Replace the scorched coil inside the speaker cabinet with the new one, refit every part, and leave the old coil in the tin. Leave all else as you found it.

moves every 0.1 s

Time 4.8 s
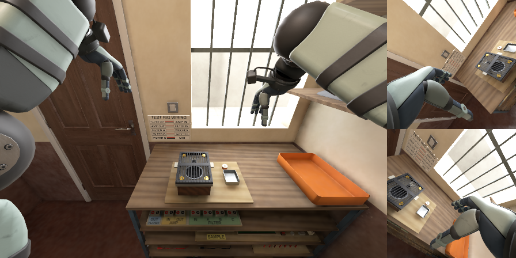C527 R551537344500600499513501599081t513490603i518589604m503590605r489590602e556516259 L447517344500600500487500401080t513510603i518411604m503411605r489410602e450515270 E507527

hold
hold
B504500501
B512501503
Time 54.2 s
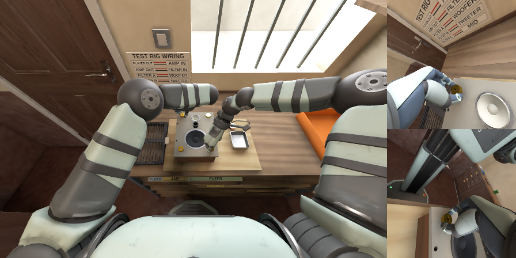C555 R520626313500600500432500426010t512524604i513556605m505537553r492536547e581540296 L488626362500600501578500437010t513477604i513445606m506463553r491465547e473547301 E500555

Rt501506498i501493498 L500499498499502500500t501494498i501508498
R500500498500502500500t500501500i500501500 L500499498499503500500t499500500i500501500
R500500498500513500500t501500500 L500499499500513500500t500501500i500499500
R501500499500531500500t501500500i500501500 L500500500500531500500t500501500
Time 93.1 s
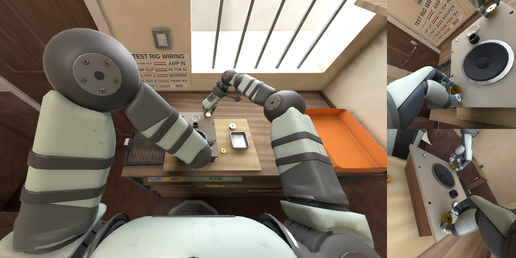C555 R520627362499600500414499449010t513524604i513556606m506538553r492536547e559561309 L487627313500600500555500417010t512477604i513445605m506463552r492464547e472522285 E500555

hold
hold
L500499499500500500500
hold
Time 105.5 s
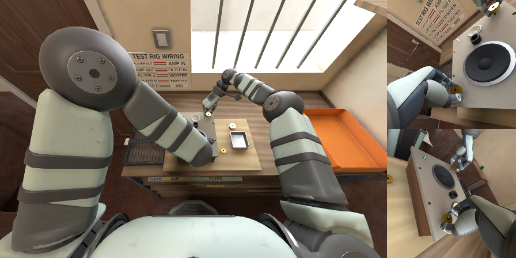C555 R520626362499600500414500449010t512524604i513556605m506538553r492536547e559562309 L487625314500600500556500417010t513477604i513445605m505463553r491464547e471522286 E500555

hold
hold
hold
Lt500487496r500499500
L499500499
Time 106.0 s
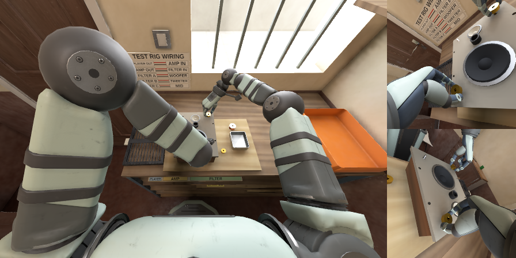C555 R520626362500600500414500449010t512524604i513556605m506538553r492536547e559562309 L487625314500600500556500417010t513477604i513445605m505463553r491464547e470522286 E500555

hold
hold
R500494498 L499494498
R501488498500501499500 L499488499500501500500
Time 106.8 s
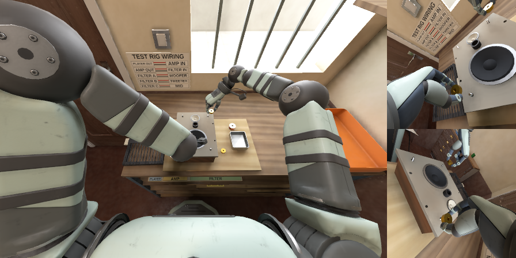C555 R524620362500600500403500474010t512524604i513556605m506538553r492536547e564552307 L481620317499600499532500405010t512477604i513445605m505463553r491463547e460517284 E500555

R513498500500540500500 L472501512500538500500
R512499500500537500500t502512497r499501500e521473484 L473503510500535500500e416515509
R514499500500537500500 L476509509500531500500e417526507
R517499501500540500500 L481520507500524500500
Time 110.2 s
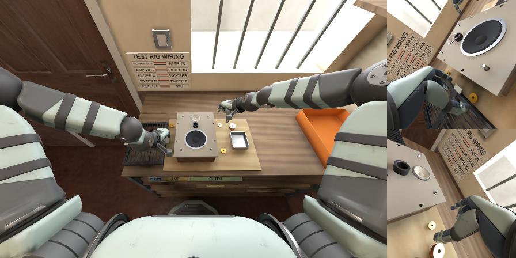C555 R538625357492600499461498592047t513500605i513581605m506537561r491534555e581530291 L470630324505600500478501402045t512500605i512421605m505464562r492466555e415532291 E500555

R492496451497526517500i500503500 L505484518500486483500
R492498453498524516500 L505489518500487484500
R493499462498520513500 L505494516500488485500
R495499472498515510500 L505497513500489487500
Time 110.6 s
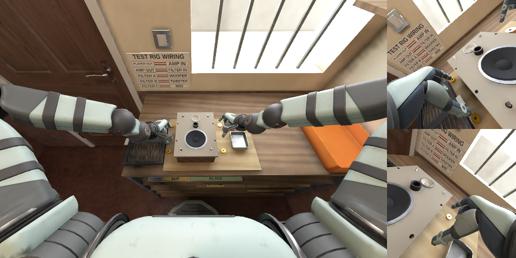C555 R534624338470595503496496600052t513495605i513584605m506536562r492534555e588527284 L474624332528596502498503400052t512505604i512417605m505464562r492466555e409535289 E500555

R497499485499508505500 L502499507500494493500
R499500494
L500500499
L500500498501500500500
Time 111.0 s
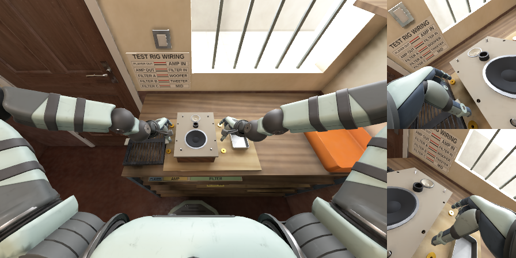C555 R533624334466594505504496600052t513495605i513584605m506536562r492534555e588526283 L475624334534594504503503400052t512505604i512417605m505464562r492466555e408536289 E500555

hold
R500499499
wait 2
R500499499
R499499499
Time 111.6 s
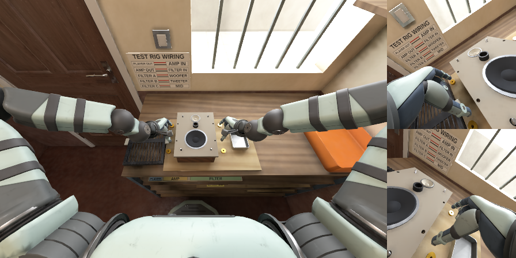C555 R533624334466594504503496600052t513495605i513584605m506536562r492534555e588526283 L474624334534594504503503400052t512505604i512417605m505464562r492466555e408536289 E500555

hold
hold
hold
R498511498 L503509500
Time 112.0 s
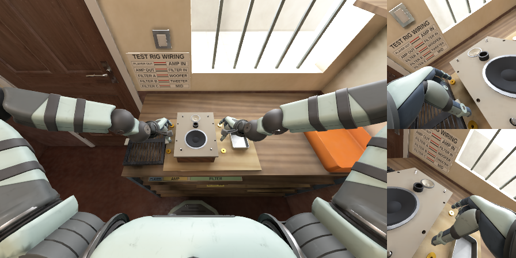C555 R533624334466594505503496600052t513495605i513584605m506536562r492534555e588526284 L475624334534594504503504400052t512505604i512417605m505464562r492466555e408536289 E500555

R496523498 L505519501
R495526499 L505523502e505518514
R495520500 L504519501e503516511
R494512499 L506512499e506510509
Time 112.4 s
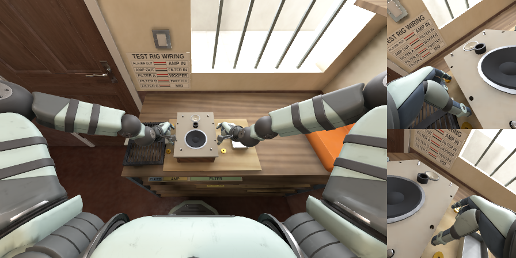C555 R531634334466594504503497600052t513495605i513584605m506536562r492534555e585533290 L477633334534594504503503400052t512505604i512417605m505464562r492466555e410542293 E500555

R493506497 L507506498e509505508
R492502497 L509501498e510502507
R491500499 L509499499
R491499499 L509499499
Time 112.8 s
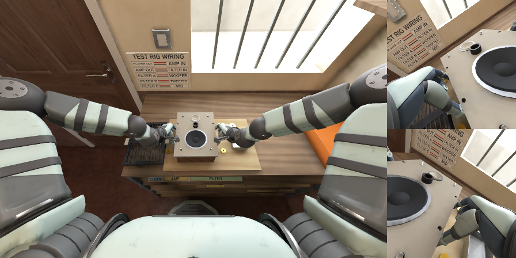C555 R528635334467594504503496600052t509495604i512584605m506536562r492534555e582534293 L480634335533594504503503400052t509505604i511417605m505464562r492466555e414543297 E500555

R491498499 L509498499t504500500
R492495499t506500500 L508495499
R493492499t508500500 L506492499t509500501i504500501
R493487499t511499500i505500501 L506487499t511500501
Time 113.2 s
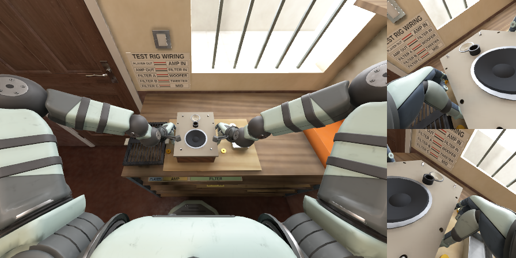C555 R527634334467594504504497600051t506496604i509584605m506536562r492534555e581532292 L480633334533594504504503400052t506505604i509416605m505464562r492466555e415542296 E500555

R494483498t512499500 L506482498t512500501i506500501
R493476497t513498501i506500501 L506476498t513500501
R493470498t514499501i507500501 L507470498t515500501i507501501
R493466498t514499501 L507466499t515500501
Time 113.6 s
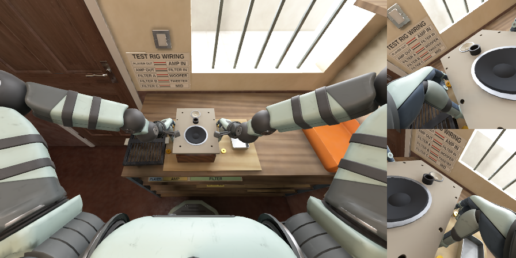C555 R528625334467594504504497600053t507495604i510584605m506536562r492534555e581526287 L480624334533594504504503400053t507505604i510416605m505464562r492466555e415536293 E500555

R492467498500499502500t511501501i505500501 L507467499t516499501i507501500
R492478499t507508502i503494502m500500499r500500499 L508477499t517499501i507501500
Rt506513502i503488503m500500497r500500497 Lt518499500
R492496499t506515502i503485503 Lt518499500
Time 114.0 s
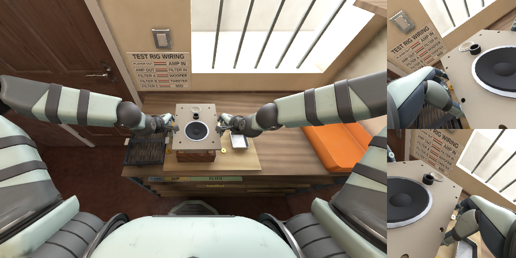C555 R528618334467594504504497600046t505501605i509582606m506537560r492534553e582521282 L480618335533594504503503400052t510505604i512417605m505464562r492466555e414531289 E500555

Rm500500497 Lt517499500i506500501
R489496497t508508501i504489502m500500497r500500498 L505496499t517498500i506499501
R476496496500498501500t507502501i503493501r500500498 L493495498500500498500
R460495496499498501500t507498501i503496501m500500497r500500498 L478495497499500498500t518498500
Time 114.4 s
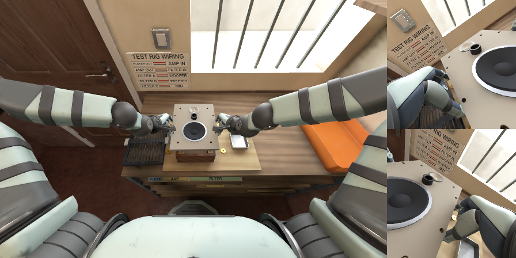C555 R524618334467594504505498600039t505507605i509579606m506537557r492534551e578521283 L475618334533594503504502400052t511506604i513417605m505464562r492466555e410532287 E500555

R447495496498498501500t507495501i503498501r500500498 L464496497498500498500e461513477
R440496496498498501500t508494500i503499500m500501498r500501498 L457496497497500498500i505499500e457518471
R438496495498498501500t508494500i503499500m500500501r500501499 L455496497497500498500
R439496495498498502500t508499501i503496501 L457496497498501499500t517497500
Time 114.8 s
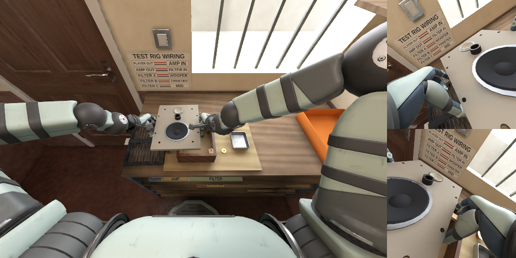C555 R504618333468595500504502600042t504504605i509580605m506537555r492535549e560518287 L456618334534594499504498400052t512505604i513417605m505464562r492466555e393539274 E500555

R441496495498498502500t508498501i503497501m500500501 L459496497498501499500
R441496495497498502500t509497500i504498501r500500501 L459495497497500499500
R440495495497499502500t509495500i503499501m500500501 L459495497497500499500
R441496495498499502500r500499502 L459496497497501499500t516498500
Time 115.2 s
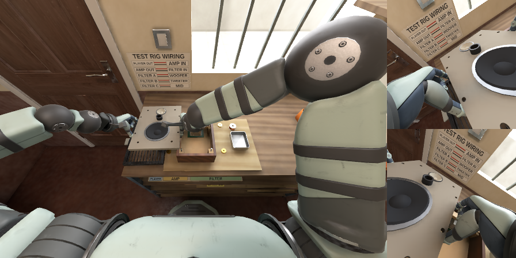C555 R483618333468595495505507600043t503504605i509581605m506537556r492535550e542520288 L435617333534594495504493400052t512505604i513416605m505464562r492466555e381549259 E500555

R443498495497498502500t509494500i503500500m500500502 L461499497497501499500
R447502495496498502500m500500502r500500502e470521508 L465503497496501499500
R457512495495498502500t509494500r500500502e480530517 L475512497495501500500
R468521496495498502500m500500502e486535521 L486520498495501500500i505500501
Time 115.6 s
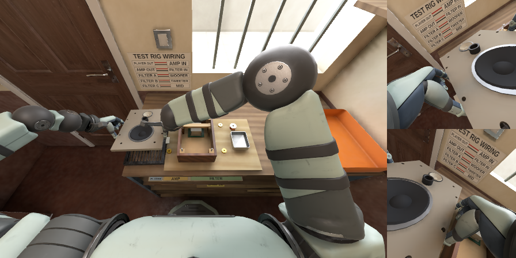C555 R467623333468594489505513599045t503502604i509582605m506537558r492534552e532528292 L419622333534593489504487401052t512504605i513415605m505464562r492466555e377557252 E500555

R478527496495498502500e489536520 L495528498494500500500
R484529496495499502500t510495501i503500501r500500501e492536518 L501529499495500500500i505501501
R487527496495499502500e493531513 L504526498495501499500t515499500
R488521496495498502500 L505521498496501499500i504502501
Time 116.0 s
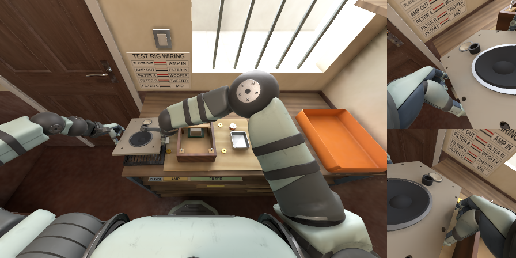C555 R464635332468593481505522597047t502500604i509583605m506537560r492534553e530542299 L415635333534592480504478403052t513504605i513415605m505464562r492466555e378557256 E500555

R490514496m500500501 L506514498t515500500i505503501
R491510496t511500501i504495501e494515504 L508509498t509498501i503502501
R492508495t510505502i503490502m500500498r500500498e496516505 L509507499500501499500t502492502i501507502m500500499r500500499
R493507496t510505502i504491502e497516505 L508507499t502486502i501512503m500500497r500500497
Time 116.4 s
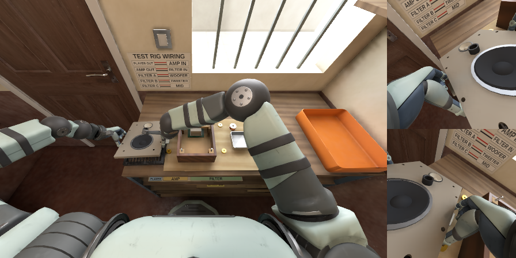C555 R463641332467592479504523597045t503502605i509582605m506537559r492534552e530548302 L415640333535591479504476403050t508503605i510416605m505464562r492466555e379557260 E500555

R497504497t510502501i504494502m500500497r500500498 L505503500t503484502i502516503
R500500498t509499501i503497501m500500497r500500498 L501501498m500500497
R503500498t509498501i503499501 L498501497m500500497r500500498
R506500498500500500500t507497500i502500500m500500499 L495500498r500500498
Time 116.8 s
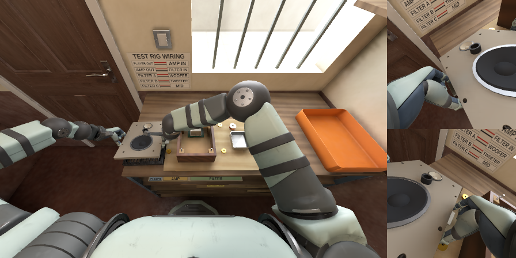C555 R464642332466592479503523597045t509500605i512579606m506537556r492534550e531550303 L414642333535591479503476403030t511490607i512429608m505464557r492466552e379558260 E500555

R509498499i501501500m500500501r500500501 L494498498t502502500i501500500m500500497r500500498
R510497500t503498500m500500502 L493497499t501506499i501496499r500500498
Rt501495499i501504499m500500505r500500505 L496497499t500516498i500486498m500500505r500500505
R503499499t500496499m500500505r500499505 Lm500500505r500500505
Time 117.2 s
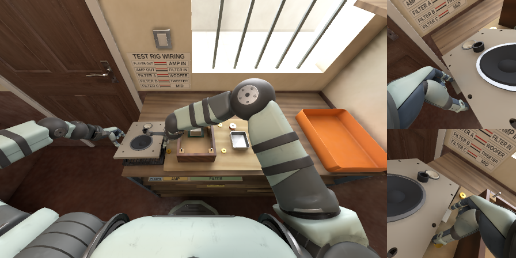C555 R466642332467592479503523597050t513497605i513582606m506537560r492534553e533549303 L411641333535591479503476403044t512499606i513421607m505464558r492466553e378558259 E500555

Ri500503499 Lm500500505
Rt500499500r500500501 Lm500499503
Lr500500501
hold
R502500499 L502499499
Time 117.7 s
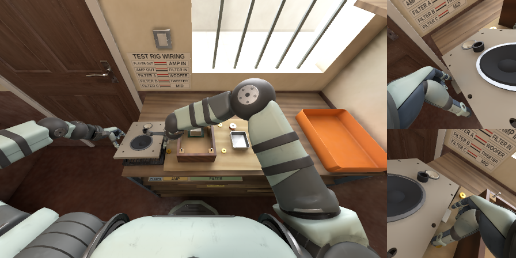C555 R466642332467592479503523597053t513495604i512584605m506537562r492534555e533549303 L411641333535591479503476403052t512505605i512417606m505463562r492466555e378558259 E500555

hold
R502500499
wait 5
R502498499 L502498499
hold
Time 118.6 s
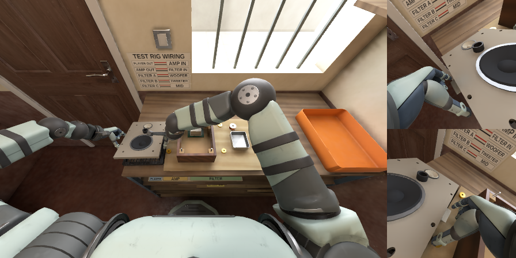C555 R467642332467592479503523597053t513495605i512584605m506537562r492534555e534549304 L412641333535591479503476403052t512505605i512417606m505463562r492466556e378558259 E500555

hold
hold
R504497499t500499500i500501500 L498496499t500499500
R507494499 L495493498t500495500i500503500
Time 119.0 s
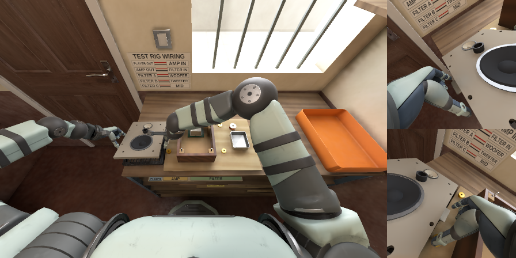C555 R468641332467592479503523597054t512494605i512584605m506537562r492534555e534548303 L411640333535591479503476403051t512504605i512417606m505463562r492466556e378558259 E500555

R508488499 L495488498t500492500i500507500
R507483499 L496482499t500490499i500508499
R505475499 L498473499t500490499
R504468499 L504464500t500497500
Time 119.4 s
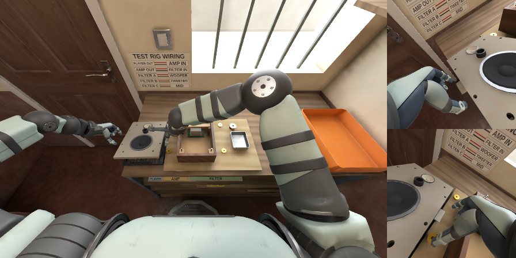C555 R470633332467592479503523597054t512494604i512585605m506537562r492534555e538543302 L409631333535591479503477403035t512493604i513427606m505463562r492466556e378557256 E500555

R512461501 L518460503t500497500
R522460504501498500500 L534461507501500501500t500497500i500503500
R529471506504486500500 L549474510503501505500t500498500
R532485507507473499500 L558489511505502509500t501494500i501509500m500500498r500500499
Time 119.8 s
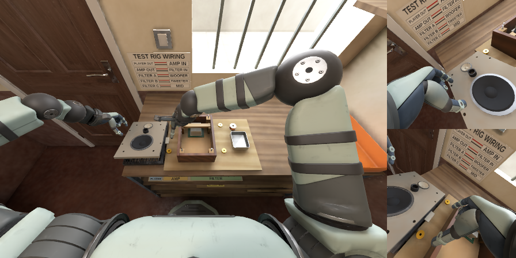C554 R479619334470593479490519598054t512494605i512585605m506537562r492534555e549533299 L425619336530594481503480402031t512490604i513430605m505463562r492466556e382547260 E500555

R540494510509467498500 L561498512505502509500t500499500i500502500m500501500r500501500
R548496512510465498500e556504497 L561499512505501507500t500495500i500504500r500500499e534477541
R552497511510466498500e556508495 L561498512505501506500t500502500i500498500m500500501r500500501
R553498510510466498500 L561498511505501506500
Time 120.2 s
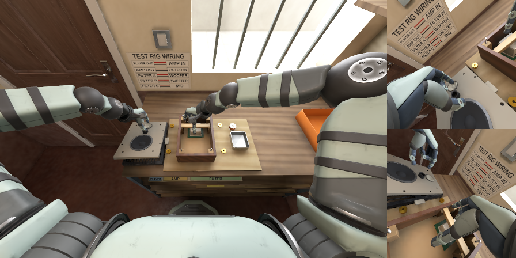C555 R498618339483596480445508583054t512494605i512585605m506537562r492534555e571533297 L450619341519597487503487401027t512488604i513433605m505464562r492466555e396536277 E500555

R553498510510466498500 L561498511505502506500i500498500
R554498510510466497500 L561499511504502506500
R553498511510466497500 L560499511504501506500
R552497511509466498500 L559499511505501506500r500500499
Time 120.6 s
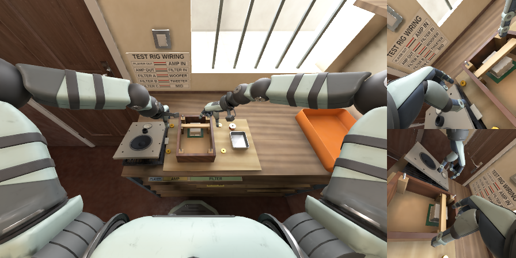C555 R521617344494599488412500547054t512494605i512585605m506537562r492534555e586535292 L475619346510599493502493400030t512490604i513432605m505463563r492466556e421529292 E500555

R552497510509466498500 L560498511505501506500e564501521
R550498509509468497500 L559499511504501506500
R540498507508474498500 L553505509504501505500
R528498505506481499500 L543512507504502505500
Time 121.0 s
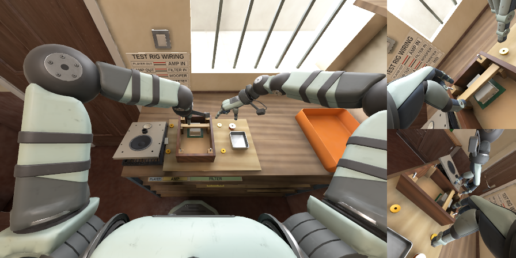C555 R540616348499600499400499506054t512494605i512585605m506537562r492534555e589536290 L499621351502600499501499400030t512490604i513432605m505463563r492466555e448531298 E500555

R515499502503489499500 L526521504
L511525502
L501517500
hold
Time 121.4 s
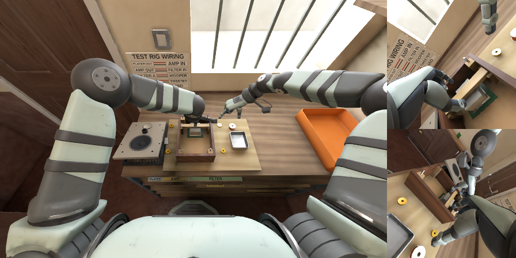C555 R543616349500600500400500500054t512494605i512585605m506537562r492534555e589537290 L504629352500600500500500400030t512490604i513432605m505463563r492466555e458537301 E500555

hold
hold
L500499499
R499499499
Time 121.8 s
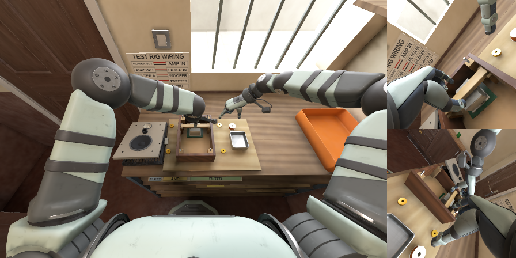C555 R543616349500600500400500500054t512494605i512585605m506537562r492534555e589537290 L504629352500600500500500400030t512490604i513432605m505463563r492466555e458537301 E500555

R497499499
R496499499
hold
hold
hold
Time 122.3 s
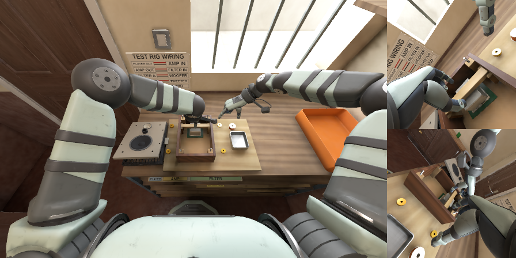C555 R542616349500600500400500500054t512494605i512585605m506537562r492534555e589537290 L504629352500600500500500400030t512490604i513432605m505463563r492466555e458537301 E500555

L500509499t500496500i500503500
L500518500t500493500i500507500
L499519500500501500500t500490500i500510500
L499514500t500489500i500511500
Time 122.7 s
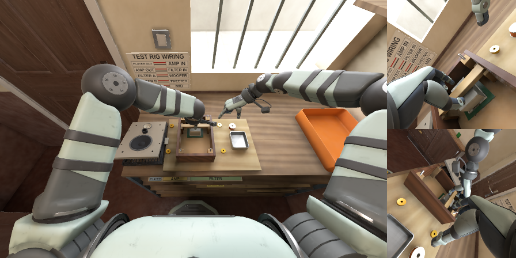C555 R542616349500600500400500500054t512494605i512585605m506537562r492534555e589537290 L504634352500600500499500400020t512484604i513438605m505463563r492466555e459541303 E500555

L499508499t500489500i500511500
Lt500491500i500505500
Lt500497500i500505500
Lt501498499i501506499
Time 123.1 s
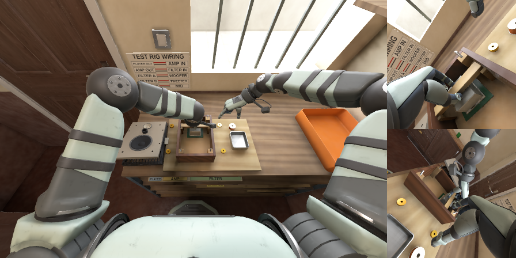C555 R542616349500600500400500500054t512494605i512585605m506537562r492534555e589537290 L504636352500600500499500400008t512475605i513445606m505463563r492466555e460542304 E500555

Lt501492497i502512496m500500498r500500498
L499499499t502485494i503517493m500500497
L499497499t501483494r500500497
L499493498t501482494i502516494m500500497
